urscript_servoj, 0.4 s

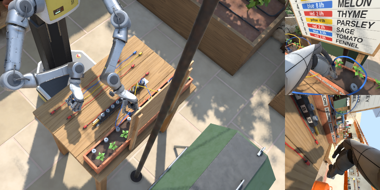R joints 47 56 -82 122 9 -111 69, 554 -345 127, -4 -71 -70, 99 -10 4, 13, tips 16 30 122, 18 72 123, 7 47 80, -11 44 71. L joints 85 5 -99 54 43 -62 148, 830 -144 180, 40 -39 -83, -71 -71 -1, 0, tips 18 -41 122, 19 -64 124, 7 -49 67, -11 -46 60. Torso joints 789. Base. Camera 1229 -707 1708, -25 41 -88, 72 68 11
servoj([0.8260, 0.9794, -1.4320, 2.1336, 0.1629, -1.9295, 1.2064]) # right
rq_move(223) # right
set_thumb([0.016, 0.030, 0.122]) # right
set_index([0.018, 0.072, 0.123]) # right
set_middle([0.007, 0.047, 0.080]) # right
set_ring([-0.011, 0.044, 0.071]) # right
servoj([1.4853, 0.0842, -1.7274, 0.9485, 0.7444, -1.0760, 2.5833]) # left
rq_move(255) # left
set_thumb([0.018, -0.041, 0.122]) # left
set_index([0.019, -0.064, 0.124]) # left
set_middle([0.007, -0.049, 0.067]) # left
set_ring([-0.011, -0.046, 0.060]) # left
set_torso([0.789])
set_base([0.000, 0.000, 0.0000])

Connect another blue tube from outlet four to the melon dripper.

servoj([0.8484, 0.9724, -1.5408, 2.0836, 0.1150, -1.9602, 1.1332]) # right
rq_move(222) # right
set_thumb([0.017, 0.030, 0.122]) # right
set_ring([-0.011, 0.044, 0.072]) # right
servoj([1.4217, 0.0302, -1.7493, 0.8491, 0.7005, -1.0249, 2.5942]) # left
set_thumb([0.023, -0.065, 0.109]) # left
set_index([0.023, -0.043, 0.113]) # left
set_torso([0.788])
set_base([0.000, 0.000, -0.0003])
